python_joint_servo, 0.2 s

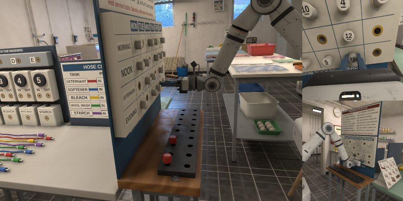R joints 9 34 120 -19 -65 11, 725 -45 1027, 99 13 0, 13 -99 -6, 25. Torso joints 462. Camera 400 917 1249, 36 -89 -28, -93 -36 -7
arm.servo_j([0.165, 0.590, 2.099, -0.324, -1.140, 0.201])
arm.gripper.move(0.025)
torso.move(0.462)

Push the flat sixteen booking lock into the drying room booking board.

arm.servo_j([0.163, 0.595, 2.091, -0.317, -1.136, 0.199])
arm.gripper.move(0.000)
